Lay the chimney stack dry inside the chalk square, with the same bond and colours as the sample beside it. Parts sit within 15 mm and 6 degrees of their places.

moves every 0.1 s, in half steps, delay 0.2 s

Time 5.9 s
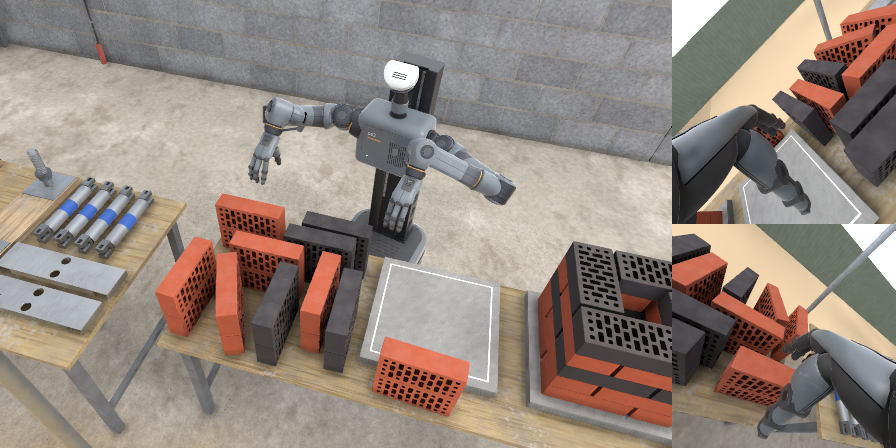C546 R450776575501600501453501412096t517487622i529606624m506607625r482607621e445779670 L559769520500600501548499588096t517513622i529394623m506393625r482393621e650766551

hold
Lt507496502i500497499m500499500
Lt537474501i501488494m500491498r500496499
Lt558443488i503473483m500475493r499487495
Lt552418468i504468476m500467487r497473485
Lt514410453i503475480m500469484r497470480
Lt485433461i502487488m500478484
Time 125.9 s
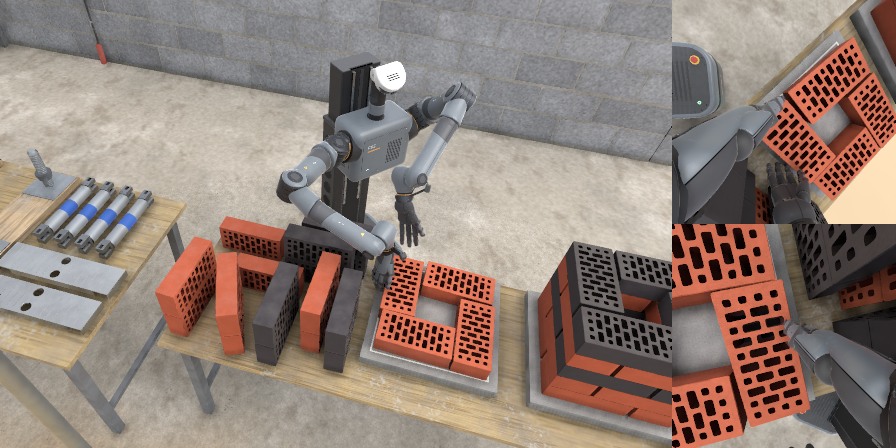C546 R570831511571564531442577475028t558603574i533642597m506653601r478645597e473764543 L575807527484540410465412467027t558397574i533360600m506347602r478356597e617719617

R498482500
R500468500 L500500500
R500456502
R498444500 L500496500
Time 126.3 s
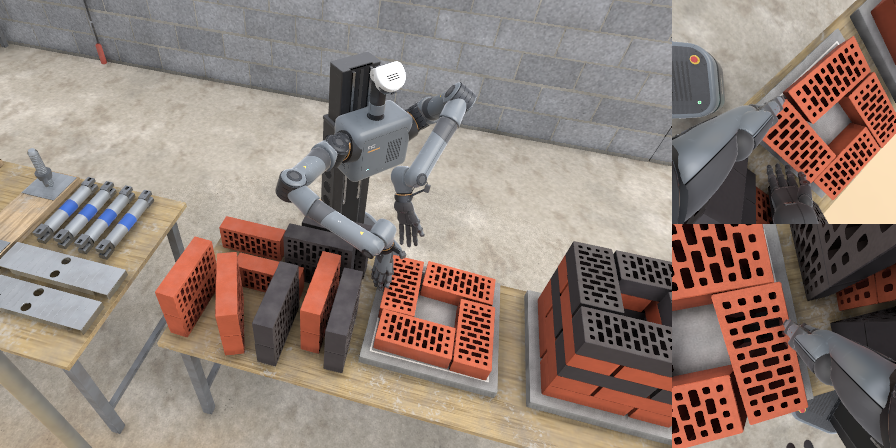C546 R569826511571564531442577475028t558603574i533642597m506653601r478645597e472763543 L574808527484540410465412467027t558397574i533360600m506347602r478356597e617719617

R498434500 L500488500
R500426500 L500472500
R500418500 L502452500e506484519
R500410498 L502432500
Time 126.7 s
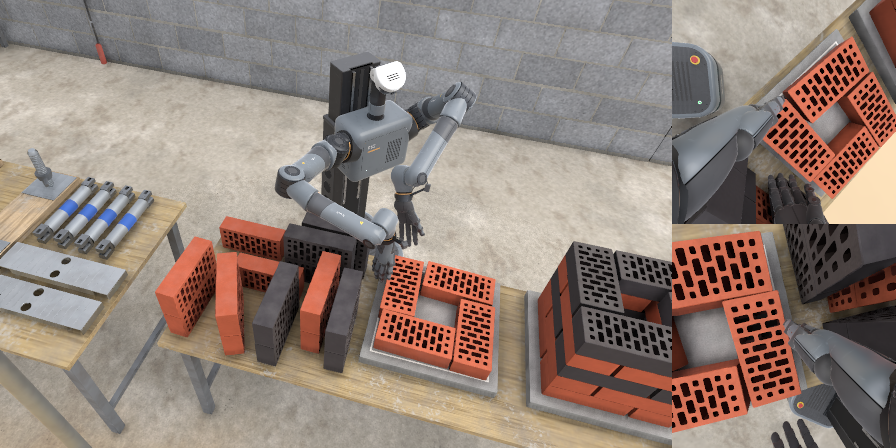C546 R569813511571564530442577475028t558603574i533642597m506653601r478645597e471759544 L574805527484540410465412467027t558397574i533360600m506347602r478356597e617718618

R501402496502502498500 L502414500500502500500
R501402487503504495500 L504408499500506498500
R501404479503506493500e514476499 L510410498500508498500
R501408469504508491500 L513414493502512498500
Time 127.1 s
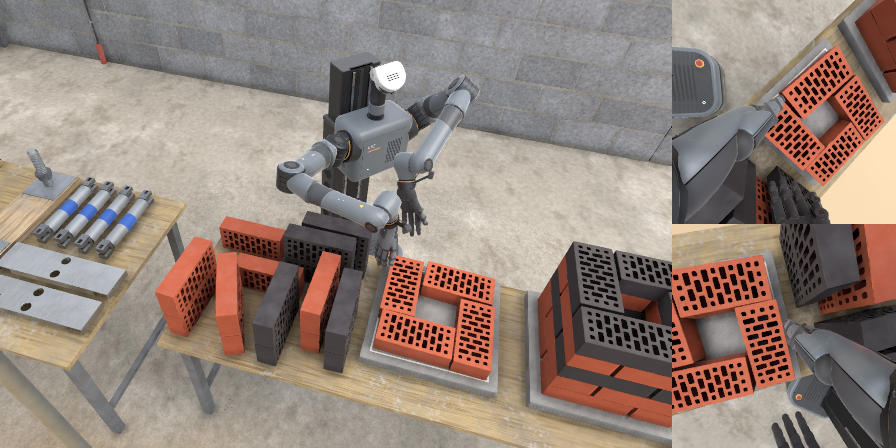C546 R569792509572562530442578477028t558603574i533642597m506653601r478645597e473755545 L575787526483540410464412468027t558397574i533360600m506347602r478356597e621715624

R499410459506512488500 L514418491502516498500
R495416450507516484500 L516426490501518496500
R492426444506516482500 L518436488501520496500
R484444440504518481500 L519452483501522496500
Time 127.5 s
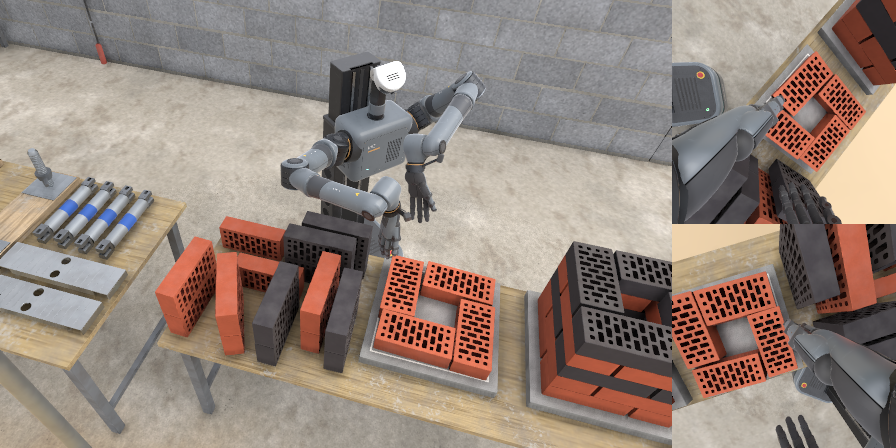C546 R569772500580555525448584485028t558603574i533642597m506653601r478645597e477751544 L577769525474542413459414471027t558397574i533360600m506347602r478356597e627714628

R475464436503520479500 L520476481501524496500
R466488430503522477500 L521502477501526494500
R455510426503522475500 L521524473500530492500
R445522430500522473500 L518534471500530492500
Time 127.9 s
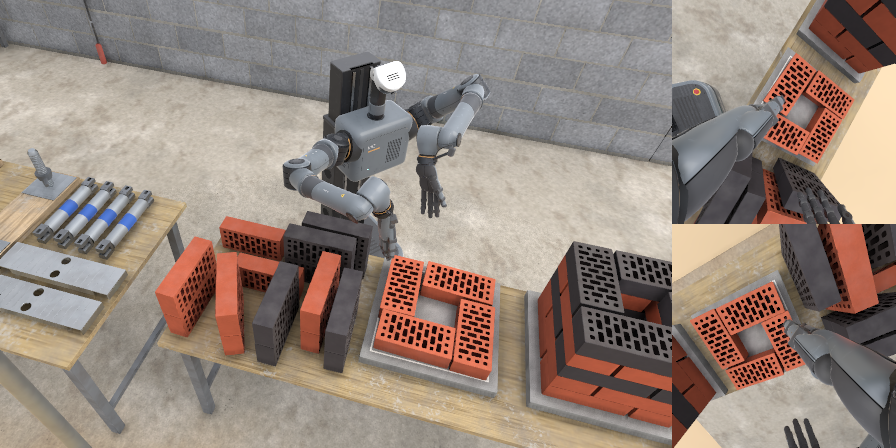C546 R564763486590541514460591494028t558603574i533642597m506653601r478645597e477752543 L581763521460544420451416478027t558397574i533360600m506347602r478356597e632718628

R441524439499522476500 L516536472501526494500
R447520455498518480500 L513530475501522496500
R458516468497512486500 L510522481499518496500
R473510481498508490500 L506514488500512498500e501508494
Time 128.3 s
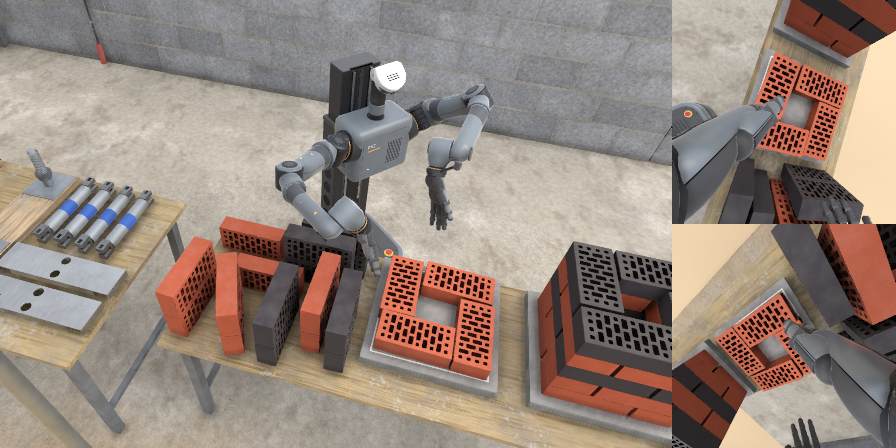C546 R552768472597524500476597499028t558603574i533642597m506653601r478645597e469757546 L584771515447547430443418488027t558397574i533360600m506347602r478356597e637725623

R488504492 L503506497e498500498
hold
hold
hold
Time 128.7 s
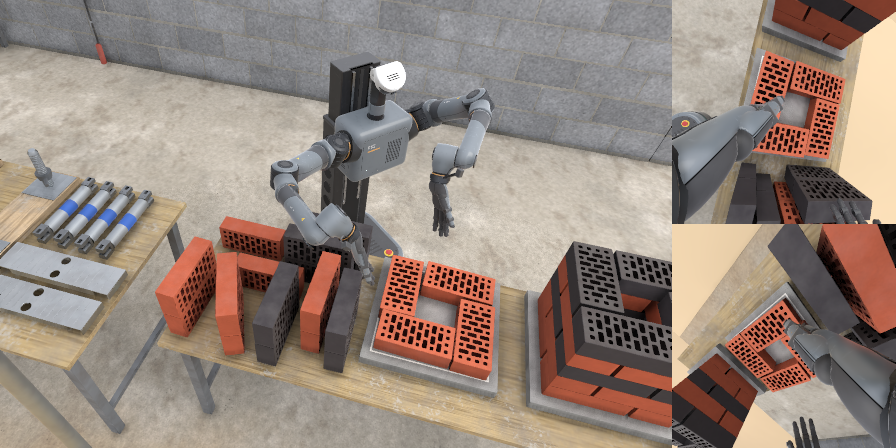C546 R549769469598519496480598499028t558603574i533642597m506653601r478645597e467758548 L585773514443548433442419491027t558397574i533360600m506347602r478356597e637727622

B500500497
L500500500 B499500490
B497500480
R496498501 B495500469
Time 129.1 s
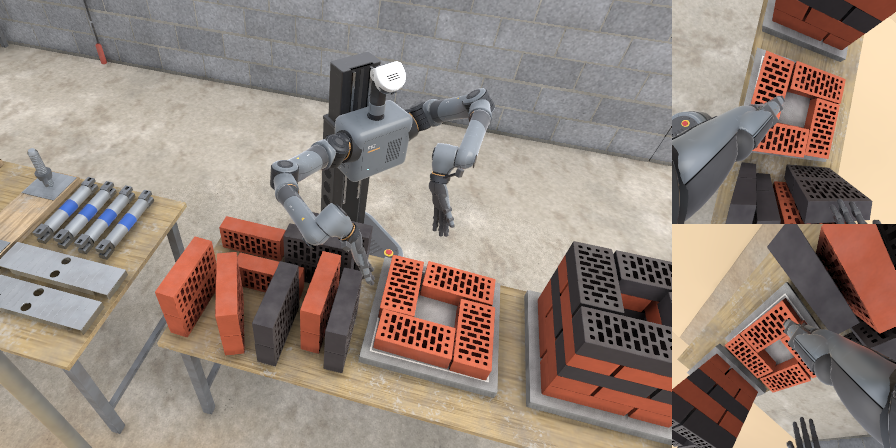C546 R547769469598520495480598499028t558603574i533642597m506653601r478645597e466758549 L584773513443548433442419492027t558397574i533360600m506347602r478356597e637727621

R494498501 L494498501 B494500459
B493500450
R496500501 B492500443
L498500498 B491501437
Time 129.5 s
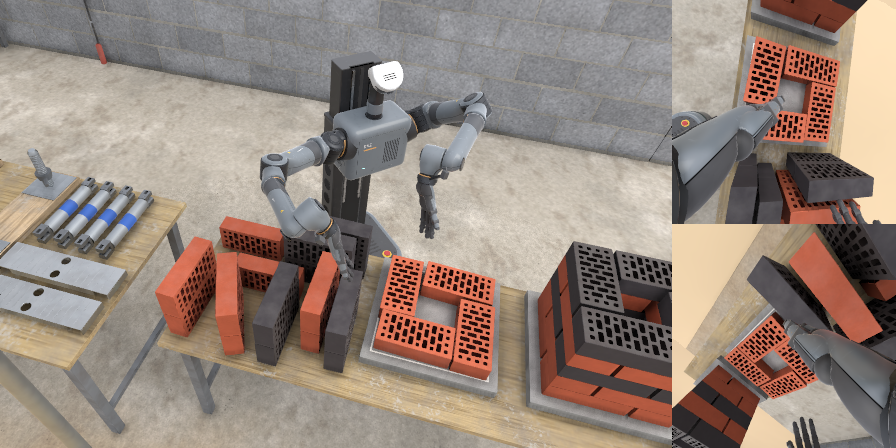C546 R520769472596520482480598502028t558603574i533642597m506653601r478645597e453758560 L562773512434548442442419500027t558397574i533360600m506347602r478356597e631727613

B490501430
B489501425
B489501422
R498500502 B488501420
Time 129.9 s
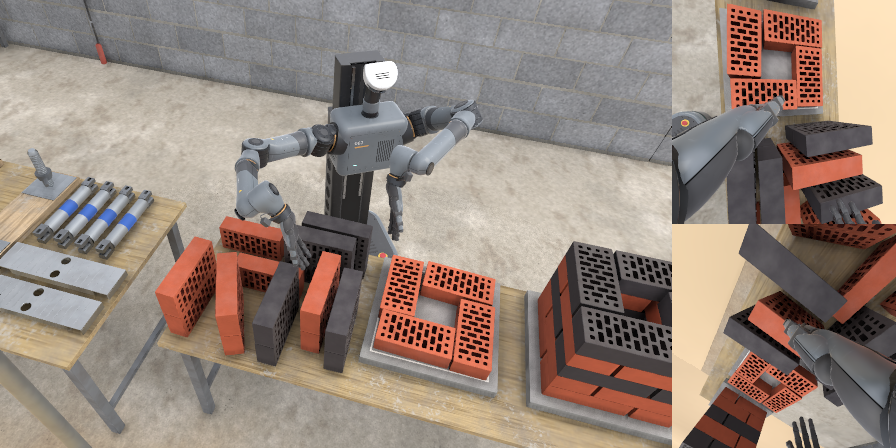C546 R485769483592520465481598505028t558603574i533642597m506653601r478645597e433758584 L534773513425548455442419510027t558397574i533360600m506347602r478356597e618727599

B488501419
R500498502 B488501420
B489501421
B489501425
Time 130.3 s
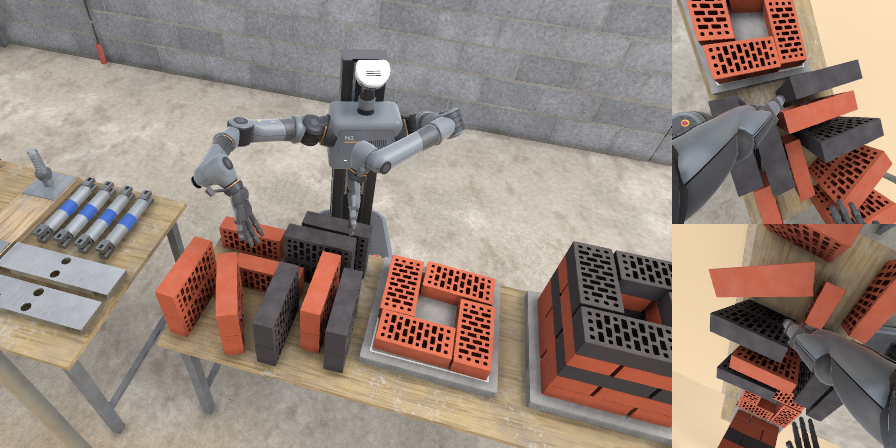C546 R443769506580520444483598510028t558603574i533642597m506653601r478645597e417758617 L498773524416548474447419524027t558397574i533360600m506347602r478356597e600727587

B490501430
L502500502498500500500 B491501436
B492501442
R503500497 B492501450
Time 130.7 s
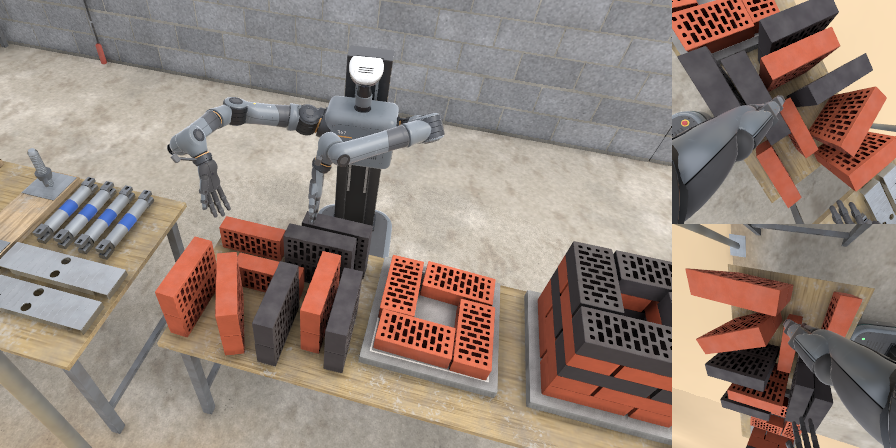C546 R408769538565520426486598513028t558603574i533642597m506653601r478645597e410758648 L466773542412548494454419537027t558397574i533360600m506347602r478356597e582727579

L502498498 B494501459
L503498497 B495500469
B497500479
R503500497 B498500489
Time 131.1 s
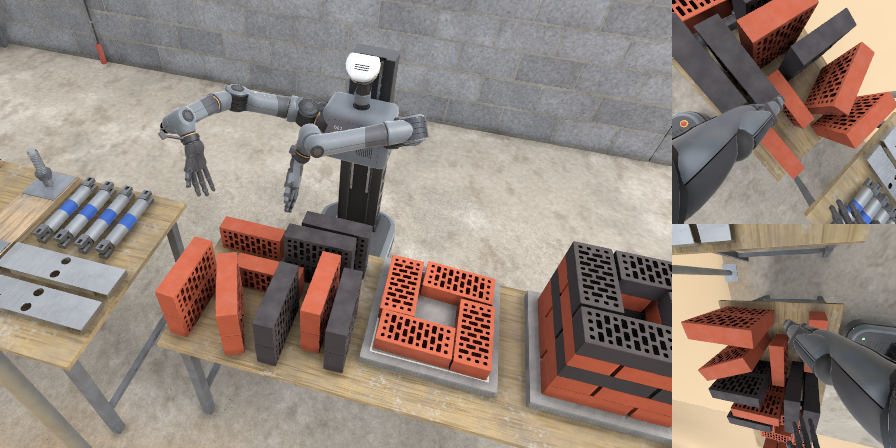C546 R395769555556520420487598515028t558603574i533642597m506653601r478645597e409758668 L453773553412548504458419542027t558397574i533360600m506347602r478356597e571726577

R503500495 L503500497
hold
hold
hold
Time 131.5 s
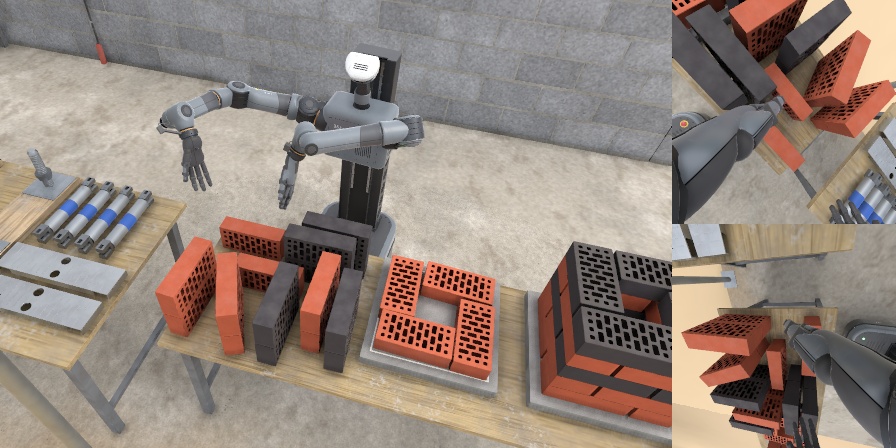C546 R394769558555520419487598515028t558603574i533642597m506653601r478645597e409758671 L451773555412547506459419542027t558397574i533360600m506347602r478356597e569727577

hold
R500518500 L500518500
R500538498 L500540498
R498560498 L497562497
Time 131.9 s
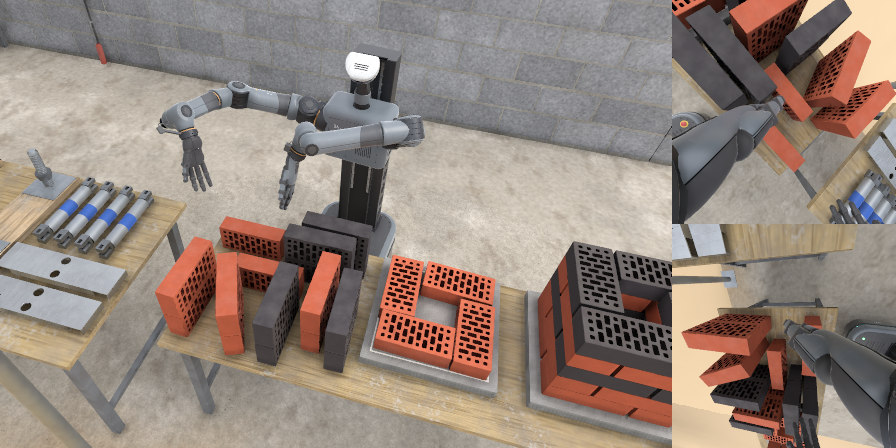C546 R394772558555520419487598515028t558603574i533642597m506653601r478645597e409758671 L451776555412547506459419542027t558397574i533360600m506347602r478356597e569727576

R498576498 L498576498
R500592498 L500590498
R500598500 L500598500
R500594500 L500594500e483524489
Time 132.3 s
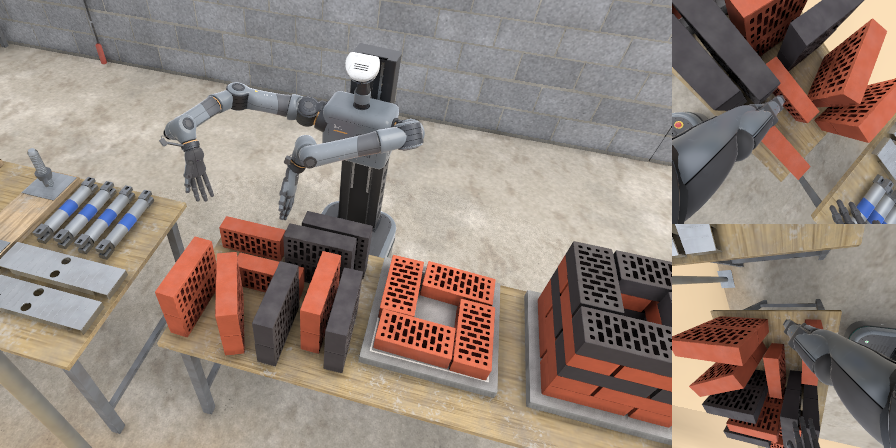C546 R394787557555520419487598515028t558603574i533642597m506653601r478645597e408762673 L451790554412547506459419542027t558397574i533360600m506347602r478356597e568732573

R500584500 L500584500e482522492
R500564500 L500564500e486518493
R500546500 L502548500
R500524502 L502524500
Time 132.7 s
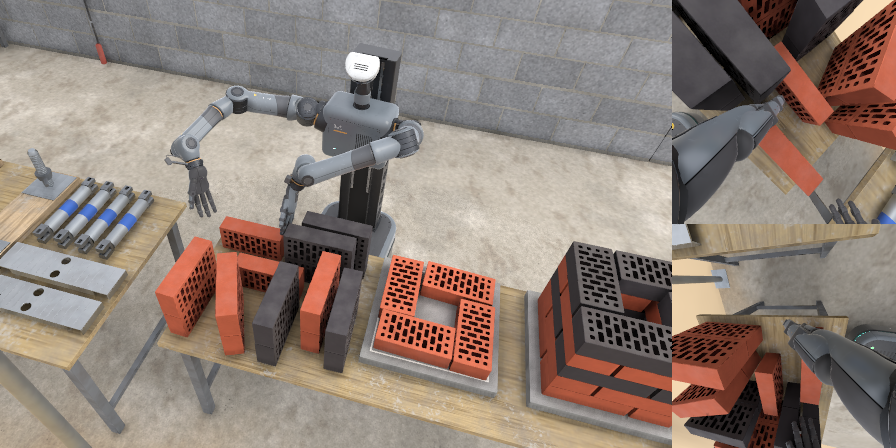C546 R393805557555519419487598515028t558603574i533642597m506653601r478645597e407766674 L451809554412547506459419542027t558397574i533360600m506347602r478356597e565737571

hold
hold
R502500500
L500502500
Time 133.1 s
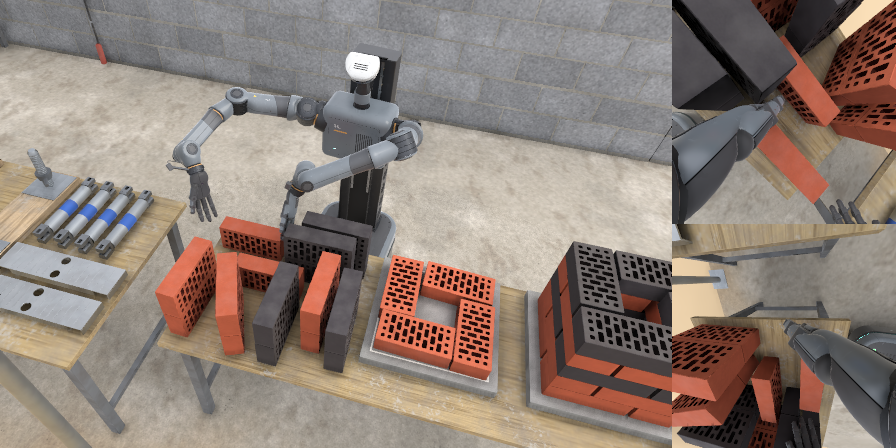C546 R393808557555520419487598515028t558603574i533642597m506653601r478645597e407767674 L451812554412547506459419542027t558397574i533360600m506347602r478356597e564738571

R502510500 L500510500
R500522500 L502520500
R502536500 L502534502
R502544500 L500544502
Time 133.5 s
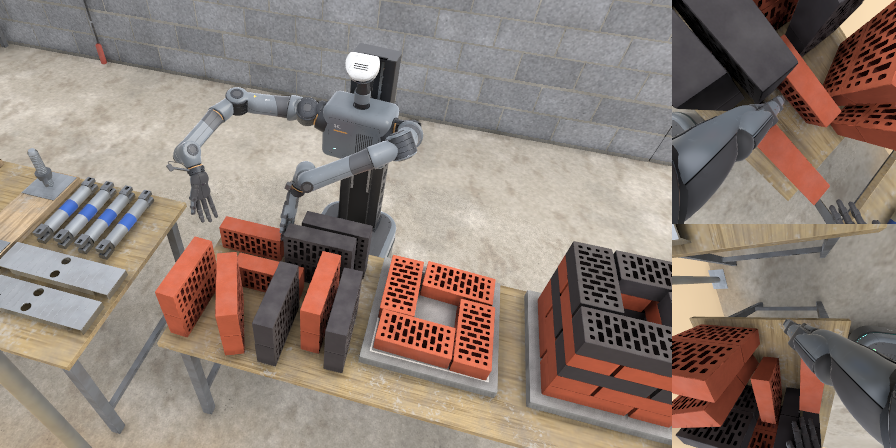C546 R394811557555520419487598515028t558603574i533642597m506653601r478645597e407768674 L451815554412547506459419542027t558397574i533360600m506347602r478356597e563739570

R504546499 L500544502
R505540497 L498538500500500502500
R513528493499500496500 L495526503501502506500
R522514489499502494500 L487510507503502512500
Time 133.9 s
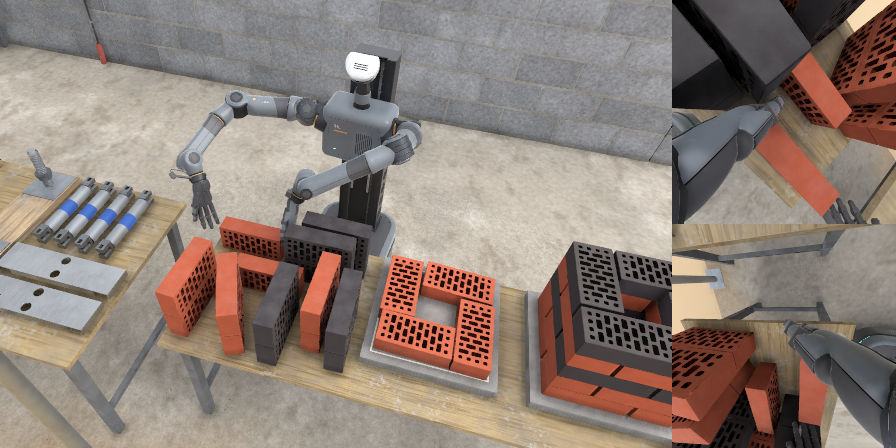C546 R394820557555520419487598515028t558603574i533642597m506653601r478645597e407771674 L451823555412547506460419542027t558397574i533360600m506347602r478356597e561743569

R535500482500504490500 L480494511504504520500
R540492479499504488500 L476486513506506525500
R544492478499502486500 L475484516506506525500m500501501
R547496481500502484500r501494508 L471484517505506523500m500503504r500503504
